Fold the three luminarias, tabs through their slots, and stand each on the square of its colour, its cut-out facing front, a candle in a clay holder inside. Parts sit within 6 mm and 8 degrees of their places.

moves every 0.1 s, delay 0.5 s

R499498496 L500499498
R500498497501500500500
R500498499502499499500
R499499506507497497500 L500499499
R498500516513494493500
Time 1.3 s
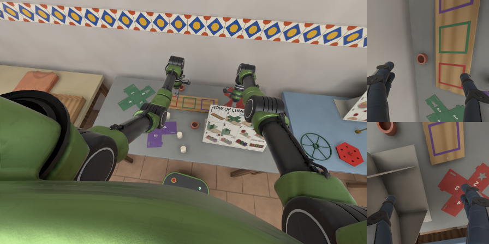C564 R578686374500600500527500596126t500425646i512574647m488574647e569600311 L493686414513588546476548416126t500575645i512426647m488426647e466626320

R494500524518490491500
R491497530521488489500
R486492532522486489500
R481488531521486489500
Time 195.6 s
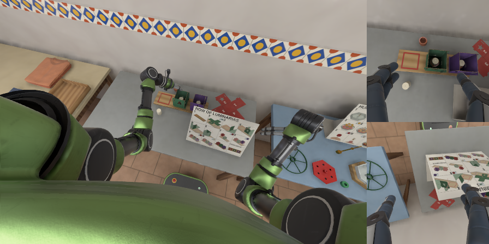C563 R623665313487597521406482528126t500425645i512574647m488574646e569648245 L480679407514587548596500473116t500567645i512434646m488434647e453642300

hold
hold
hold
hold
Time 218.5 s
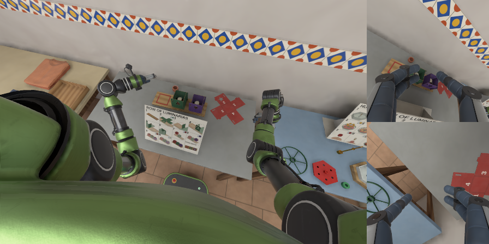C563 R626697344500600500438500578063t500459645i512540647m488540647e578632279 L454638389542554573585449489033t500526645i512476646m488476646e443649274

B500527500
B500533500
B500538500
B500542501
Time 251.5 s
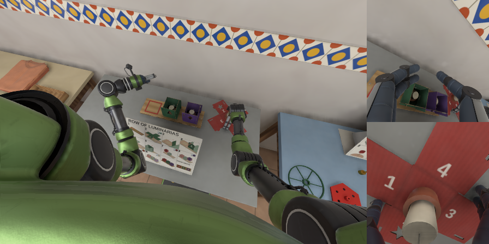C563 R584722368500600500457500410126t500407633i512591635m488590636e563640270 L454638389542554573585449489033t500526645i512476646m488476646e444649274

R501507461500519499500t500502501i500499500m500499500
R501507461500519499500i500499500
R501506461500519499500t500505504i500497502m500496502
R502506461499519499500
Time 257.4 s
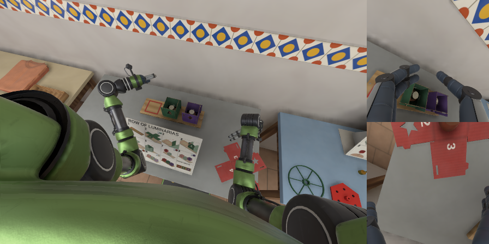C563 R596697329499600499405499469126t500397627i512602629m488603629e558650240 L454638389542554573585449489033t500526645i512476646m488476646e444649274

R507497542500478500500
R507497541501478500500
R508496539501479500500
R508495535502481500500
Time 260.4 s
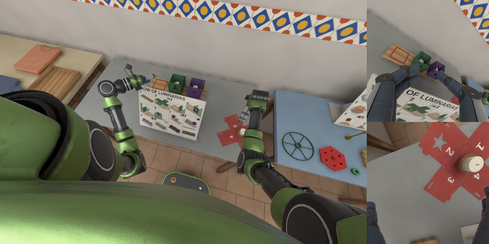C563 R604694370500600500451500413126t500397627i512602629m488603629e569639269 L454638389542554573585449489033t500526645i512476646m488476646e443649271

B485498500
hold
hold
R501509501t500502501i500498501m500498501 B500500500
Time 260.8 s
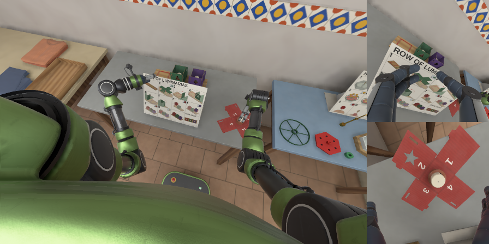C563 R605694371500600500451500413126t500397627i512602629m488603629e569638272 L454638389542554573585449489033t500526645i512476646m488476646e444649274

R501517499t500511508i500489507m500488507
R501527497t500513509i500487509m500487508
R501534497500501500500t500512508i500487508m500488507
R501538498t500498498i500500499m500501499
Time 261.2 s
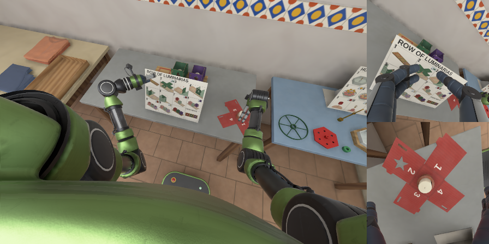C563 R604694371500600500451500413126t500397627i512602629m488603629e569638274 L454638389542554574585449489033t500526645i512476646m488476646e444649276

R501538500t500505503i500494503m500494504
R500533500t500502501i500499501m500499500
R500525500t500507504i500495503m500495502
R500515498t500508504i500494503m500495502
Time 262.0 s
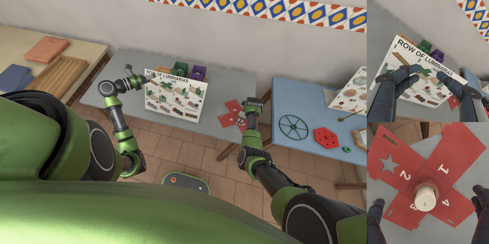C563 R605713370500600499450499413126t500411636i512588638m488588638e570637275 L454638388542554573585449489033t500526645i512476646m488476646e444649274

Ri500505498m500503499
Rm500503499
R500501499i500503499
R500505499501500500500
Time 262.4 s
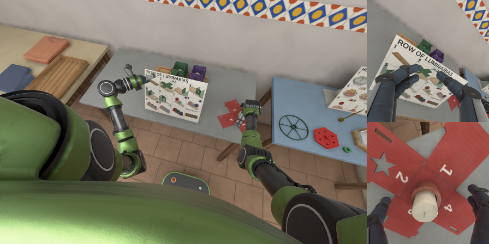C563 R605716370500600499450499413126t500420641i512581642m488583640e570636276 L454638388542554573585449489033t500526645i512476646m488476646e444649274

R500508500
R500510500
R500510500
R500510499
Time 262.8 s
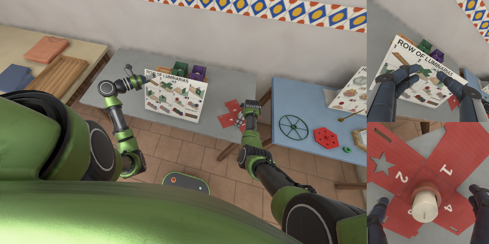C563 R605716370500600499450499413126t500414638i512585640m488586639e570636276 L454638388542554573585449489033t500526645i512476646m488476646e444649274

R500508499
hold
R498503497500502500500
R495503495500505500500
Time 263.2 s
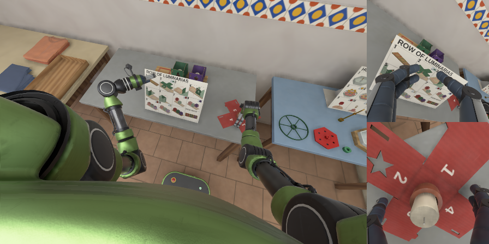C563 R605719371500600500450500413126t500413638i512586640m488586639e571636277 L454638388542554573585449489033t500526645i512476646m488476646e444649274

R490503493500509500500
R485503490500514500500t500501501i500498501
R481502487501519500500i500496501m500498501
R478502485501522500500t500505503i500493504m500495503
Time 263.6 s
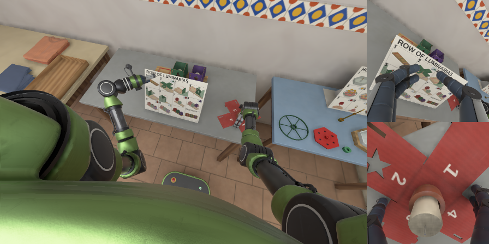C563 R605721371500600500450500413126t500413638i512587639m488587639e571635278 L454638389542554573585449489033t500526645i512476646m488476646e444649274

R477502484501524499500i500494503
R476503484500524499500
R476504484500525499500t500505503m500496502
R475504485500525499500i500498501
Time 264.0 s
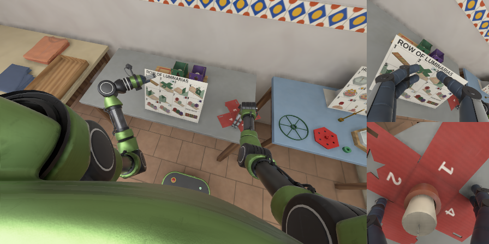C563 R602721369500600500441500419126t500411637i512587639m488587639e568637276 L454638389542554573585449489033t500526645i512476646m488476646e444649274

R475504485500525499500t500503502i500499501m500498501
R475504484500525499500t500502501i500498502
R475504484500525500500t500501500i500499501m500499500
R476504484500525500500
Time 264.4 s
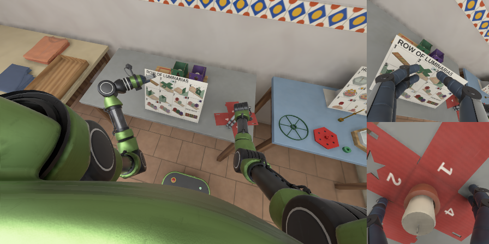C563 R595721366500600500424500435126t500413638i512583641m488585640e565639273 L454638389542554573585449489033t500526645i512476646m488476646e444649274

R476504484500525499500
R475504484500525499500
R475504485500525499500t500505503m500499501
R475504485500524499500t500507504i500497501m500497502
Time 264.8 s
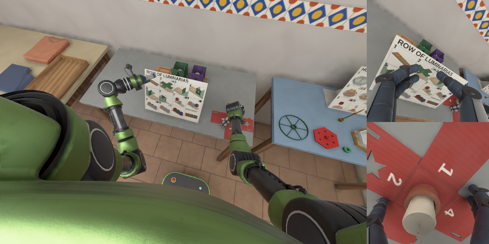C563 R587721362500600500409500458126t500413638i512583641m488584640e561640272 L454638389542554573585449489033t500526645i512476646m488476646e444649274

R476504485499524499500i500494503m500495503
R476504484499525499500t500504503i500495503m500497502
R476504485499524499500
R478505486499522499500i500498502
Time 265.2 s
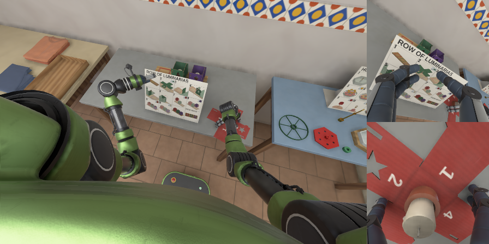C563 R579721357499600501401499486126t500413637i512584641m488583640e558640272 L454638389542554573585449489033t500526645i512476646m488476646e444649274

R481505487499519499500t500504502i500497502
R485505489499515499500t500503502
R490505491499510499500t500503501i500498501
R494505494t500502501m500501500
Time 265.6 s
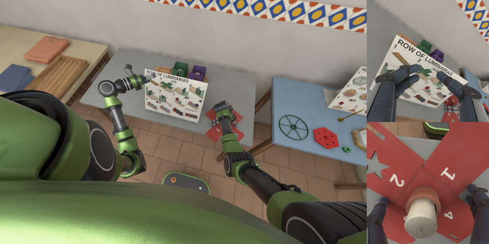C563 R571720353499600501401499513126t500415639i512581642m488581642e555640272 L454638389542554573585449489033t500526645i512476646m488476646e444649275

hold
Rt500501501
Ri500499501
Rt500501500i500504497m500503498
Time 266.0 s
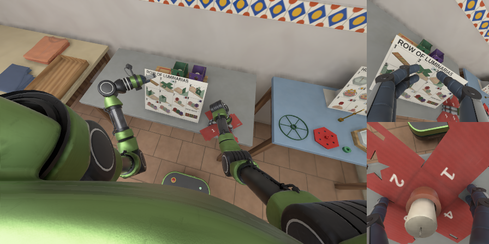C563 R565720350500600502407499536126t500415639i512581642m488581642e553640273 L454638389542554573585449489033t500526645i512476646m488476646e444649275

Rt500501500
hold
R499502497t500501500i500502499 L501500498
R500495497t500497498i500505497m500505497 L506503495499500500500
R500485497t500489493i500512493m500512493 L512509490497500500500
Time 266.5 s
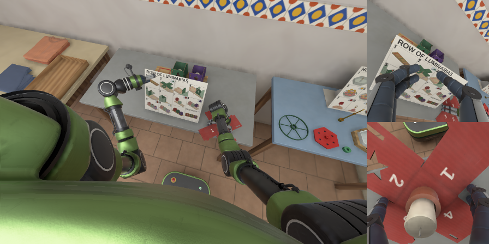C563 R564720350499600501408499539126t500413639i512581642m488582642e553639273 L454638389542554573585449489033t500526645i512476646m488476646e444649275

R500470498t500485490i500515490m500516490 L520516483495500499500
R500460498500501501500t500487491i500513491m500513491 L527522477493500499500
R501459496502502503500 L534529471490501499500
R503466493504504505500i500503498 L540533468489501498500
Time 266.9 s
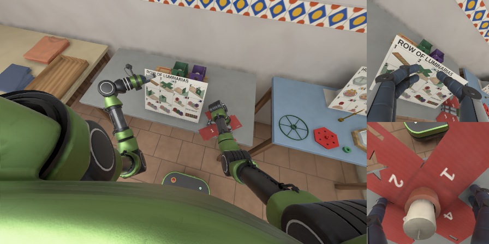C563 R564721349500600501408500539126t500413638i512585639m488585640e553639273 L454638389542554573585449489033t500526645i512476646m488476646e444649274

R506479489507507509500 L543537466488501498500
R509489486509510512500 L544538465488500498500
R511496484511511515500 L545539465487501498500
R511498483512512516500 L545539465487501498500
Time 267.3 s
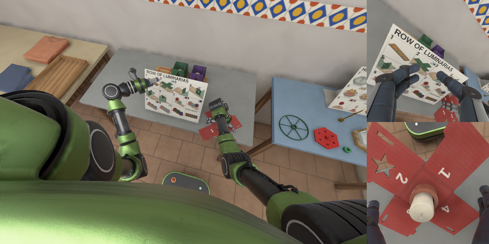C563 R563711349500600501408499540126t500398628i512600630m488601630e553641269 L461644383542558570585448492033t500526645i512476646m488476646e447650266

R510499482512512516500 L545539466487501498500
R509499482512512516500 L544540466488501499500
R509499482512512516500 L544540466488501499500
R509499483512512516500 L544540466488501498500
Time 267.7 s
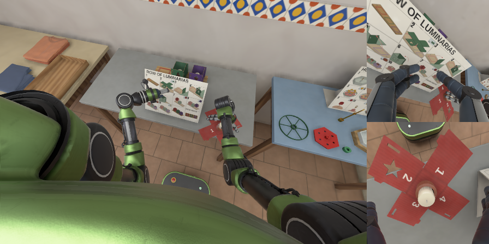C563 R565704346490599510413486547126t500397627i512602629m488602629e556645260 L475657372544566561584445500033t500526645i512476646m488476646e450650254

R509499483512512516500 L544540466487500498500
R509499483512512516500 L544540466487500498500
R507499483512512515500 L544540467487501498500
R506499485510511513500 L544539467488501498500
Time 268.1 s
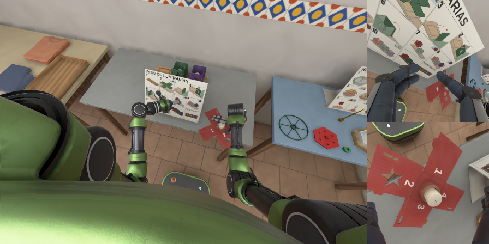C563 R568704341474593526425464555126t500397627i512602629m488602629e558648248 L490671361545574550583444507033t500526645i512476646m488476646e448649245

R504500488508508510500 L543540467488501498500
R503499491506506508500 L542539467488500498500
L538535470489500498500
R501499497502502502500 L533530474490501498500
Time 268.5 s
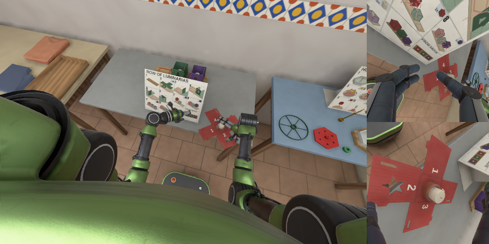C563 R571703335462582543442443558126t500397627i512602629m488602629e557650237 L505685349547580538582445515033t500526645i512476646m488476646e444648241

L525523480492501498500
L518517485494501499500
L510510490
hold
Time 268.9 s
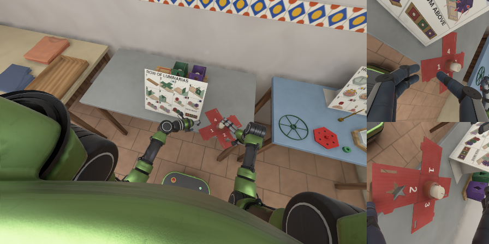C563 R572703332458573554455431557126t500397627i512602629m488602629e556650231 L520699338549584526581446523033t500526645i512476646m488476646e440648244

R499500499
hold
hold
hold
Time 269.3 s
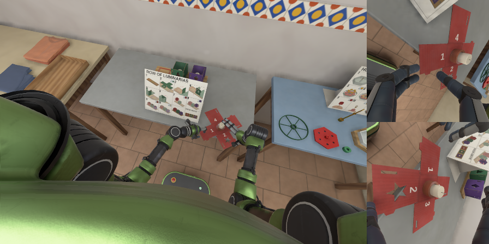C563 R572703332458572555456430557126t500397627i512602629m488602629e556650231 L528706332550585518580447527033t500526645i512476646m488476646e440649246

hold
L499499500
L499499501
hold
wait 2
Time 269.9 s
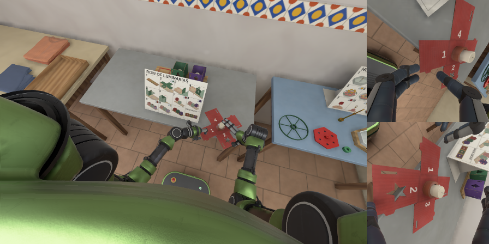C563 R572703332458572555456430557126t500397627i512602629m488602629e556650231 L529708331550585517580447527033t500526645i512476646m488476646e440649247

Rt500501501
Rt500519515i500488510m500489509
Rt500552527i500459524m500459524
Rt500584526i500433527m500433528
Rt500604505i500425519m500425519
Rt500600477i500439506m500438506
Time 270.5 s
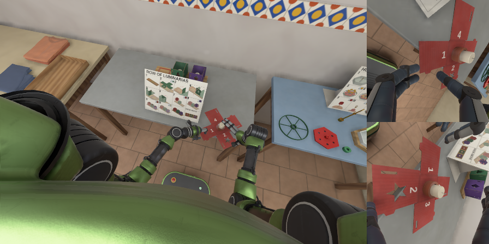C563 R572703332458572555456430557126t500397627i512602629m488602629e556650231 L529707331550585517580447527033t500526645i512476646m488476646e440649247

Rm500462499
Ri500482498
hold
R500501499
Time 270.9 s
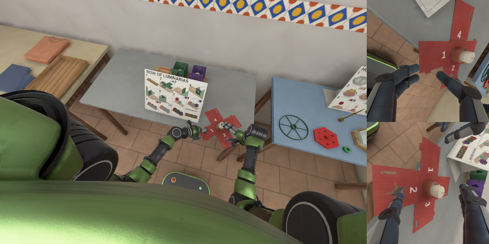C563 R572703332458572555456430557085t500456656i512558653m488559653e556650231 L529707331550585517580447527033t500526645i512476646m488476646e440649247

R500508499i500487499m500487499
R500517499t500519485i500488499
R500529500501500501500i500489499m500488499
R501537500i500493499m500491499 L500501499
R501537500501500501500t500519484i500491499m500492499 L500508500
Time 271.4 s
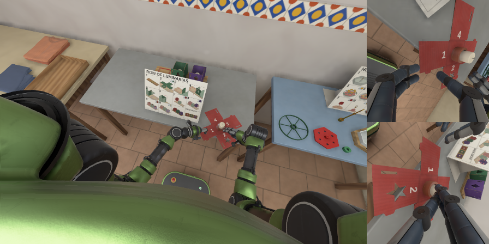C563 R572703332458572555456430557000t500521644i512523658m488523657e556650231 L529707331550585517580447527033t500526645i512476646m488476646e440649247

R501532499m500491499 L500517501
R500526499t500520483 L501527503
R499521499t500519483 L502533504
R499513499t500518484m500492499 L507530505
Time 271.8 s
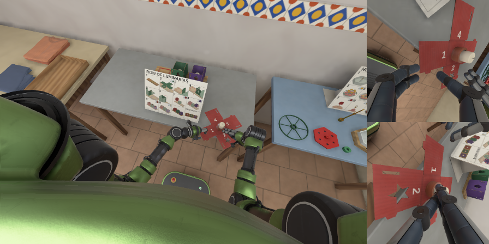C563 R572710332457571556457430556000t500520644i512524658m488524658e556650231 L529707331550585517580447527033t500526645i512476646m488476646e440649247

Rt500519483i500492499 L512521507
Rt500518484i500490499 L517511509
Ri500488499m500490499 L520502510i500499500
Rt500517484i500486498m500488499 L517491507498500503500t500495499i500502500m500503500
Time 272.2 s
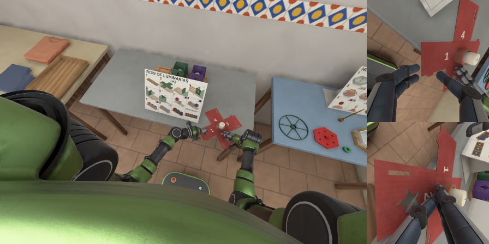C563 R573720332456570556457429556000t500520643i512524658m488523658e557650233 L530714332550585517580447527033t500526645i512476646m488476646e442649250

Ri500484498m500486499 L512480505497499507500t500497500
Rm500485498 L508472503496498510500t500494498i500504499m500504499
Ri500482497m500484498 L507469503496498512500t500487496i500510498m500510497
Ri500481497 L510469505495498514500t500480492i500516495m500516495
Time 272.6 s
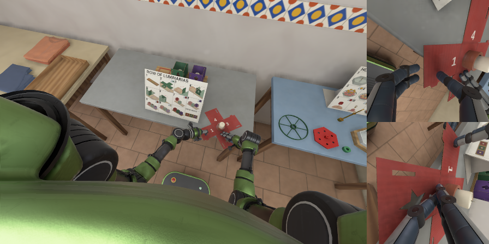C563 R573722333456570557457428555000t500520642i512525658m488525658e557650234 L534721335550585517580447527033t500526645i512476646m488476646e446650256

Rt500515486i500480497m500482497 L512470507495497515500t500481492i500516495m500516495
Ri500476496m500479497 L516473509495497515500t500490495i500510496m500510496
Rt500515487i500475496m500478496 L518475509494497514500t500496500i500507499m500507499
Ri500474495 L521477510494497514500t500497501i500504500m500504500
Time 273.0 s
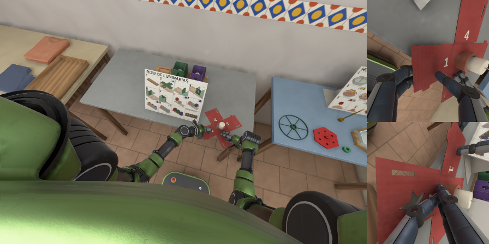C563 R573722333456569557457428555000t500521640i512525658m488525658e557650233 L538715336543589515584455530025t500521644i512478646m488479646e448650258

Rt500515487i500471493m500475494 L522479511494497514500t500495499i500506499m500506499
Ri500471492 L525483512495497514500i500505498m500505498
Rt500515487i500472492 L526486512495498514500t500495499i500504499m500505499
Ri500473492m500475493 L524489511495498512500t500499501i500501501m500502500
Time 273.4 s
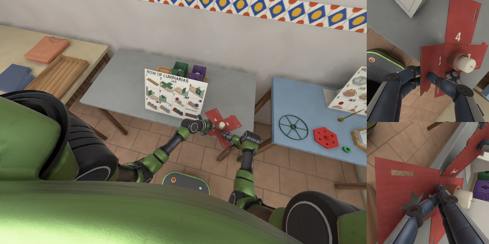C563 R573722333456569557457428555000t500521640i512524658m488524658e557650233 L542706338529595511589469533000t500506639i512490643m488491643e452650263

Ri500476493m500473493 L519492509496498509500t500501501i500499501m500500501
Ri500473491m500472492 L511495505497499506500t500501501
Rt500513488i500471491m500471492 L504498502t500502501i500499500
Ri500469490m500470491 L501499500500500501500m500499500
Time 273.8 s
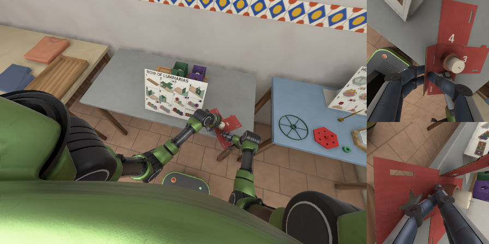C563 R573721333456569557457428554000t500520641i512522658m488522657e557650233 L549700341513599505591486538000t500506641i512491644m488492644e463648273

Rt500513488i500469490m500469491 Lt500503502i500499501
Rt500513487i500467489m500468491 Lt500500501i500501501m500501500
Ri500467490m500467490 L500500499t500491496i500507497m500508497
Rt500513487i500466489m500466490 Lt500481490i500516493m500516493
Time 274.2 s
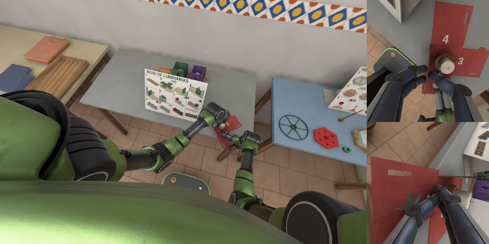C563 R572721333456569557457428554000t500521640i512521657m488521657e557650233 L555697344501600500591499540001t500508643i512490645m488490646e473645281

Ri500465489m500465489 L500500499t500478486i500519490m500519490
Rt500514488i500464489m500465488
Rt500514488i500464488m500464487 Lt500480488m500519491
Ri500463488m500463487
